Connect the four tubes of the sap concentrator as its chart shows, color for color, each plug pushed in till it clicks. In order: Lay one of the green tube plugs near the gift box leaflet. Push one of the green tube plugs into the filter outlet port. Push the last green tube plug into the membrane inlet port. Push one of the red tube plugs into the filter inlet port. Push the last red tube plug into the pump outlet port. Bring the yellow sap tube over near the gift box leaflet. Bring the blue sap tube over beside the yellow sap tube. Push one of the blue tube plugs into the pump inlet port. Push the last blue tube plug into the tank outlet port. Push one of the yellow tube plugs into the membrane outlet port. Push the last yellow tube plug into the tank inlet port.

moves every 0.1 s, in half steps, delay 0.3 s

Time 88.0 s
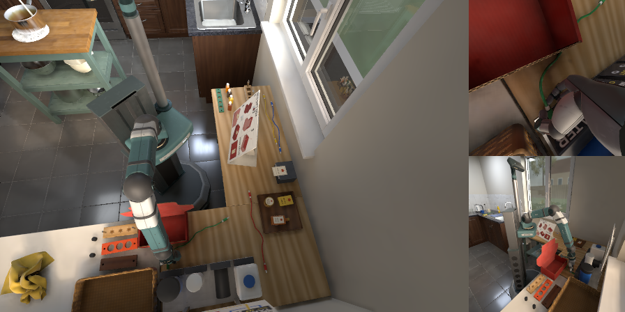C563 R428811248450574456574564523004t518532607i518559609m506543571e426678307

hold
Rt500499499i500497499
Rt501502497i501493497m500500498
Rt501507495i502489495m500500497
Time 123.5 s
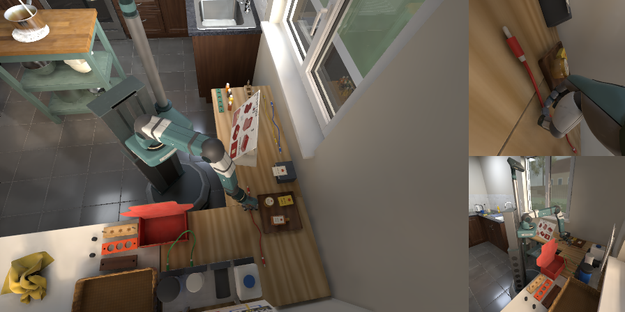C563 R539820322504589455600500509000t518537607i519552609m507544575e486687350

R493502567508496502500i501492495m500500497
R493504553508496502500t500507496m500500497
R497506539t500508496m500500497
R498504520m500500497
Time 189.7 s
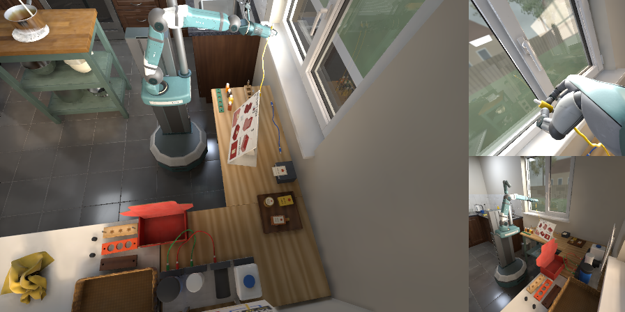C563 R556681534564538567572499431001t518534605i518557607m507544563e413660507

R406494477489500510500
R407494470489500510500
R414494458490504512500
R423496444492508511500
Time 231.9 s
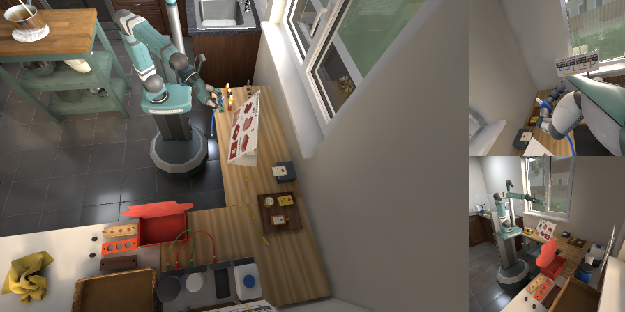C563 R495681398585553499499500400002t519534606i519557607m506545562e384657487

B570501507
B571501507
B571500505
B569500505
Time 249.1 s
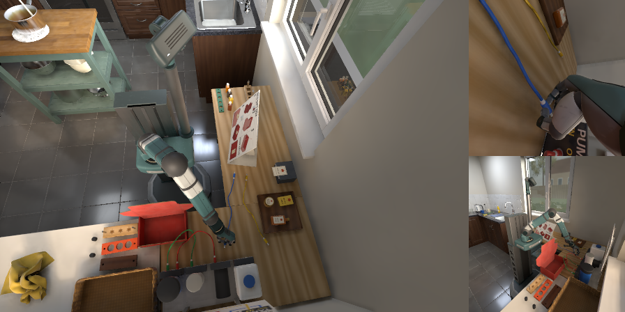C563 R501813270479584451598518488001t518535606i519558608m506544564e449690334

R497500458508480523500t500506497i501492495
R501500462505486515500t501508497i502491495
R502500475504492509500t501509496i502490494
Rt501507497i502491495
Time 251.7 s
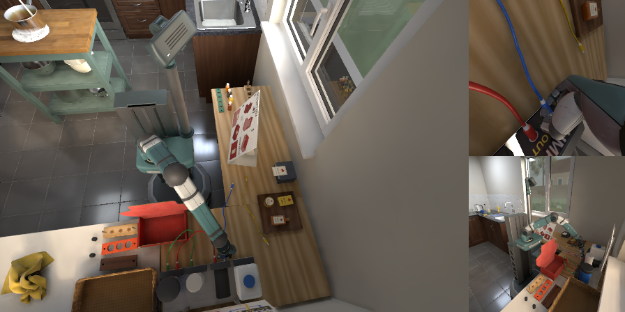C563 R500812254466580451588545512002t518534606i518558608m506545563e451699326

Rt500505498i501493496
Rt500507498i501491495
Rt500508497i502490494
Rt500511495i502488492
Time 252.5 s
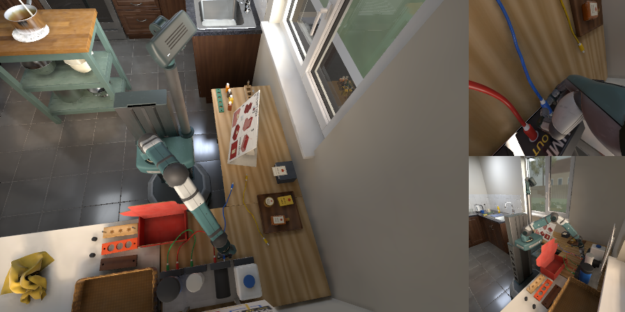C563 R500812254466580451588545512002t518534606i518558608m506545563e451699326

R501498493
R501498493
R501498493
hold
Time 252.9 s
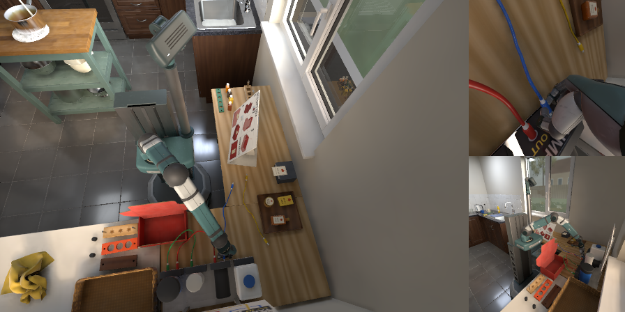C563 R500812254466580451588545512002t519535606i520558608m506545563e451700326

hold
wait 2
R503496492t500517491i502482487
Rt501518491
R504496489
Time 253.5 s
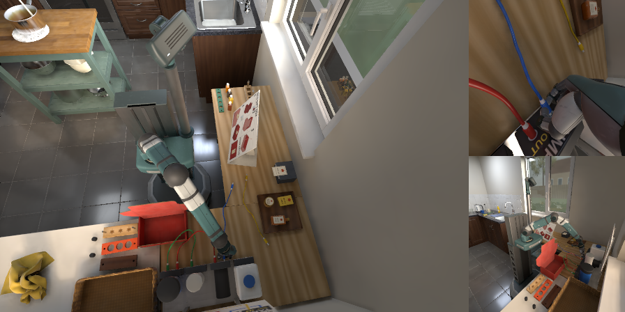C563 R500812254466580451588545512001t519535606i520558608m506545563e451700326

Ri503481486
hold
hold
hold
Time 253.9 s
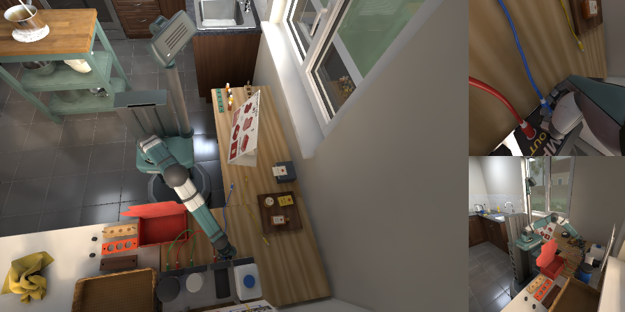C563 R500811253466580451588545512001t519535606i519558608m506545563e451700326

Rt500512494i502487491
R501496497t500503499i500496498
R500496500t500498500i500501500
R499498503t500496500i499503500
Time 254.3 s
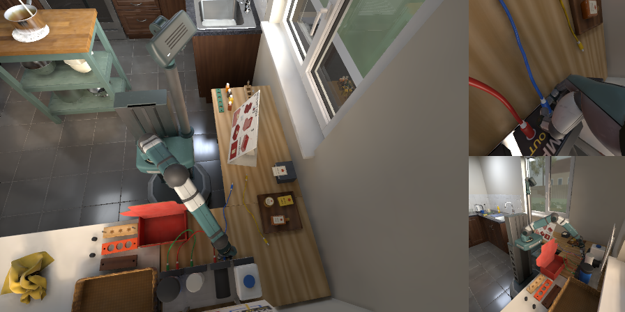C563 R501811253466580451588545512001t519535606i519558608m506545563e451700326

R497500512t500495500i500504500
R494502522
R494502527t500499500
R493504525t498505500i500495499m500499512
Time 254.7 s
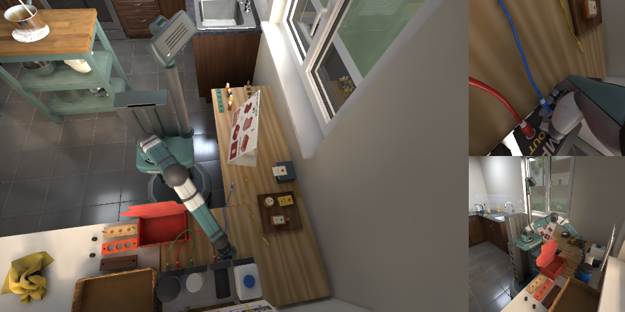C563 R500811254466580451588545512007t520531606i519561608m506545563e450699326

Rt498505500
R499502503500500500500i500495500
R501502497t500502500i500495500
Rt500502500i499501500
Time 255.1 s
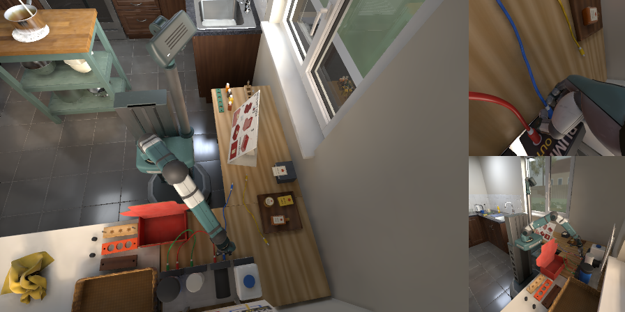C563 R499812258466580451589545513003t518533606i519559608m506543572e450697328

R499500498t500502500
Rt500500499i500497499
Rt501504497i502491497m500500497
Rt501509495i502487494
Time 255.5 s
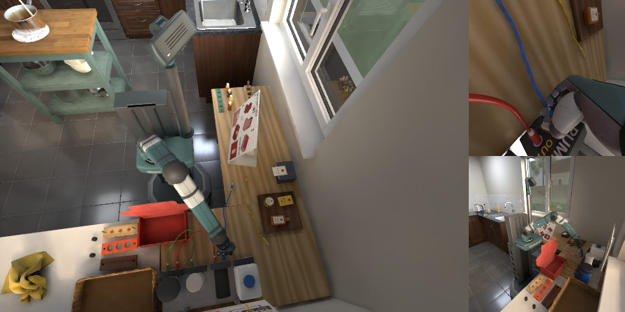C563 R499812258466580450589545513000t518536606i518558608m506544575e450697328

Rt501512494i502487493m500500497
Rm500500497
R500498500t501513493i501488492m500500497
R502496499i501487492m500500497
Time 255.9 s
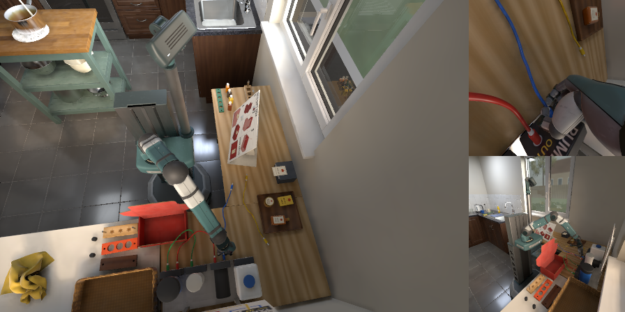C563 R499812258466580450589545512000t518536606i521554607m506544572e450697328

R503494497m500500497
R502494490m500500497
R503494486m500500497
R504494483
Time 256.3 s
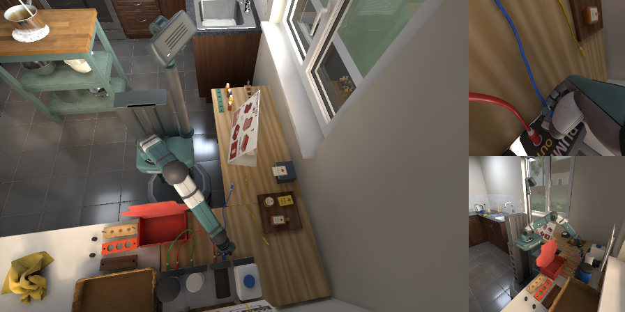C563 R499812258466580451588545513000t518537606i519554607m507544568e450697328

R504494479t501513493m500500497
R504494474
R507492471
R505490467
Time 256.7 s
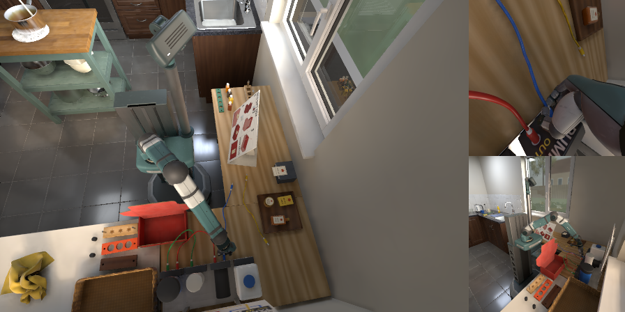C563 R500811257466580451588546513000t518537605i519554607m507544564e450698327

R505490467497502499500
R506488473
R506488473497502497500
hold
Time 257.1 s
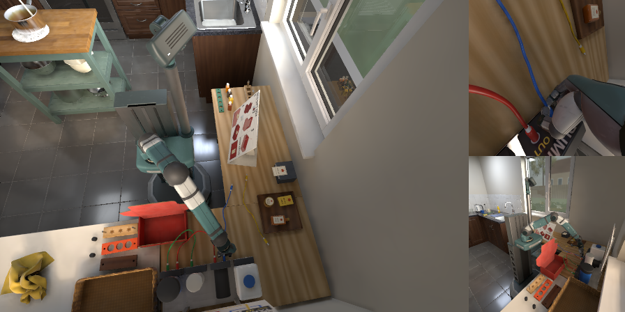C563 R500812256465580451588546513000t519537605i519554607m507544563e451699327

hold
R505490482
R504492494498502496500m500501500
R503494501t501510495i502489494m500501501
R502496504t500501500i500499498m500500505
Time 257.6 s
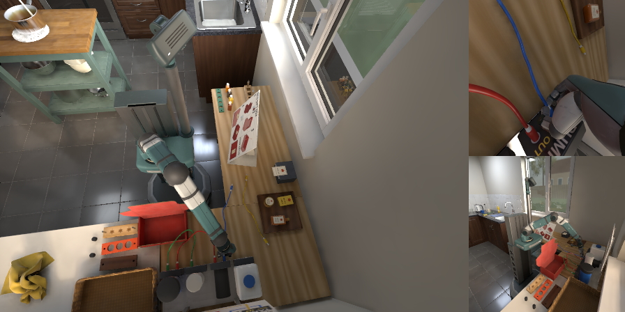C563 R499812256466580450588546513000t518537605i519554607m507544563e450699327

R505486511t500493502i499509500m500501507
R511472524502500499500t499490502i498511501m500499509
R518460545503502497500t499490501i498511500
R522456565504506494500t499495500i499505500
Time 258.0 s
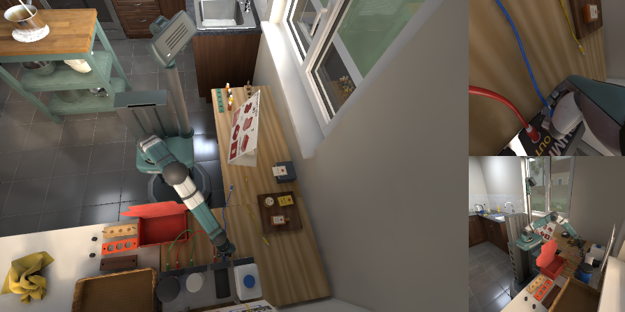C563 R499811257466580450589545512000t518536605i518558607m507544567e450697328

R520462581504512489500m500500502
R514472592506520484500
R510480598509526481500
R512484602511530480500
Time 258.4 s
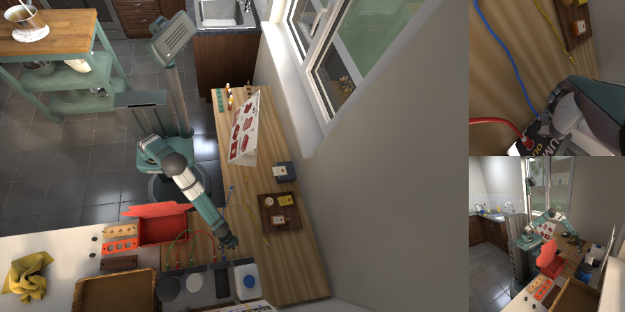C563 R504802270468583454591540509013t517527606i517567608m507543574e449687336

R512488602514532477500
R513492599516536476500
R513498599519540474500
R514502601522542471500
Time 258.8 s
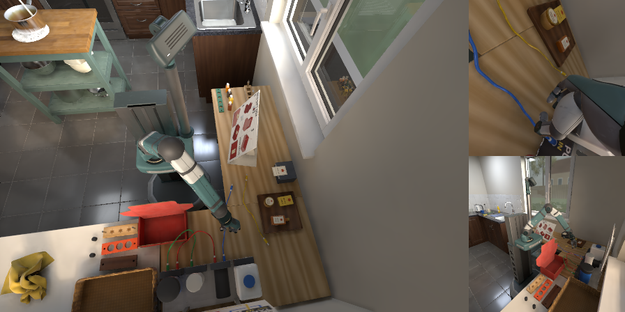C563 R506799292474590466596525491013t517527606i517567608m507544574e447678347

R512504602524544470500
R508506603528544468500
R500510600529544467500
R491516598532544468500
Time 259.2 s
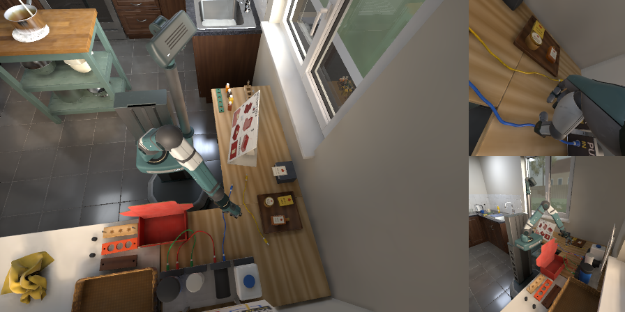C563 R509799314487598488593508464013t517527606i517567608m507544574e446673356

R482520589531540471500
R474522575528536475500
R472520556522528481500
R476516541516520486500
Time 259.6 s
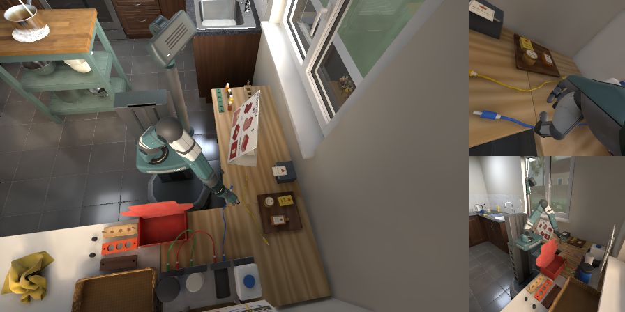C563 R507802335510599510578499437013t517527606i517567608m507544574e446671361

R484510524510512493500
hold
hold
R501500502500500500500
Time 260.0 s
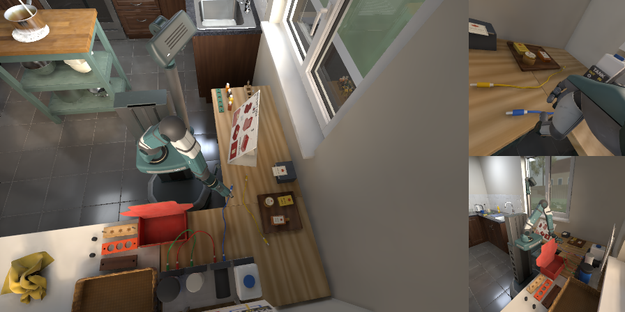C563 R503806344523595520567500426013t517527606i517567608m507544574e448672362

hold
R500500500
hold
hold
R503502501
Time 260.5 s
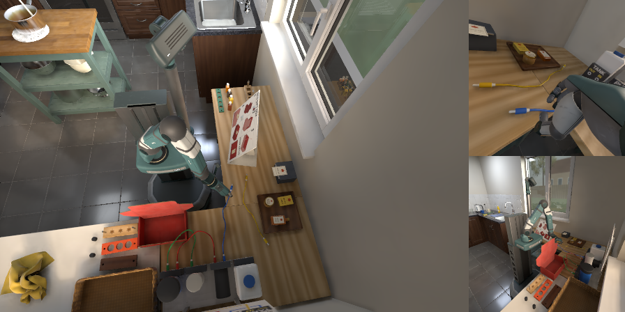C563 R503806345523595521567500425013t517527606i517567608m507544574e448672363

R514516511501498497500
R526532524503496497500
R533542529505496496500
R533542529505496496500
R525538522503496497500
R516534512
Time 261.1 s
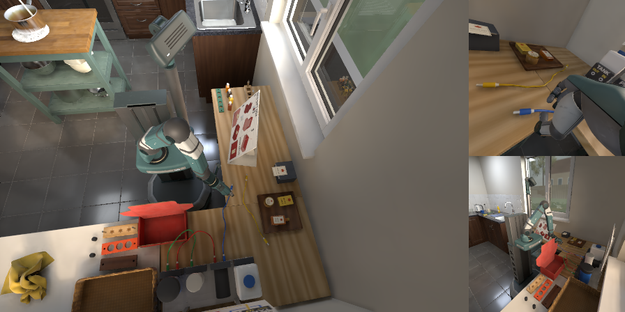C563 R507810348524594523568500427013t517527606i517567608m507544574e456677362

R507530506
R505528502
R510518498
R515508494
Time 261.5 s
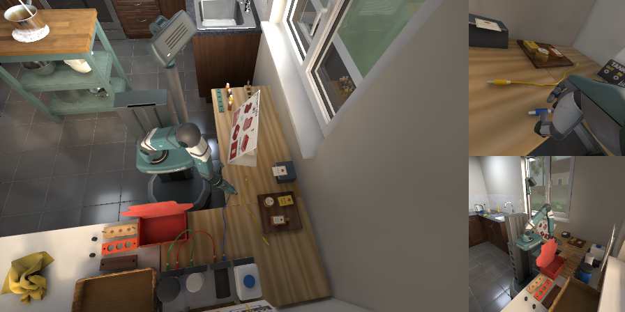C563 R511819352525593525569500428013t517527606i517567608m507544574e463684362

R518502492
R520502491
R521502489
R519502489
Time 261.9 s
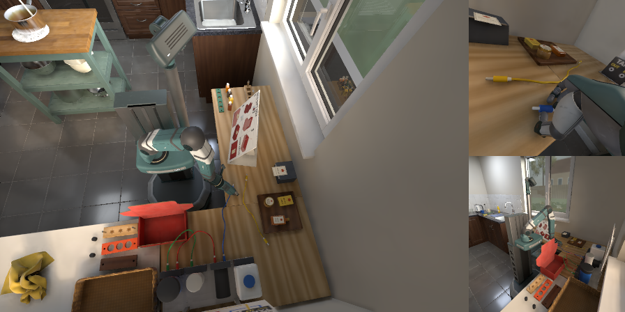C563 R514822351526593525569500428013t517527606i517567608m507544574e465687361

R519502489t500501500
R518502492t501505500i501495500
R513502494
Ri500496500
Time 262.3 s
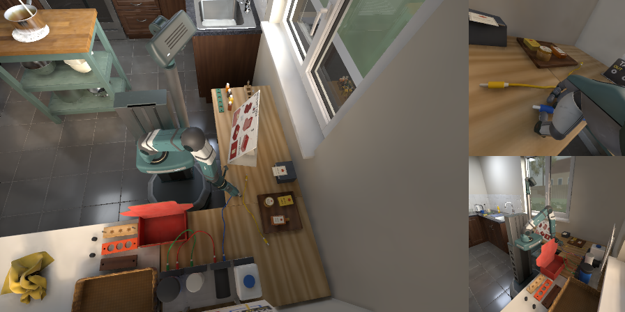C563 R518822349525593525569500428013t517527606i517567607m507544574e466688361

R501502497t499497500i500496500
R501502497i500496500
R502502499i500496500
R502502499i500496501
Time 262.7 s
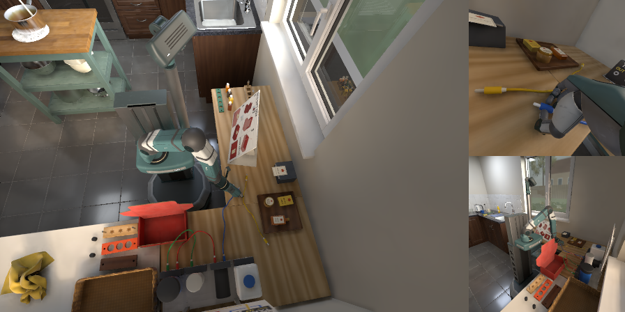C563 R521822348526593525569500428007t518531606i518562607m507544574e466688361

Ri501496501
Rt500499501i501496501
Ri501495500
Rt500501500i500499499
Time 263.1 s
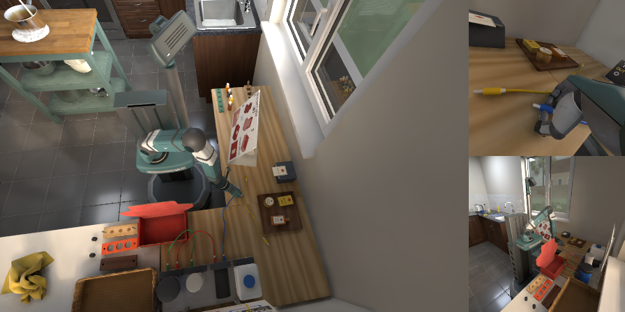C563 R521822348526593525569500428008t517527606i518557608m507544574e466688360

Rt500506499i500496497m500500498
R498502501t501510497i501493495m500500497
R499500498501502497500t501510496i502491494m500500497
R498500490504510494500t500509496i502488494m500500497
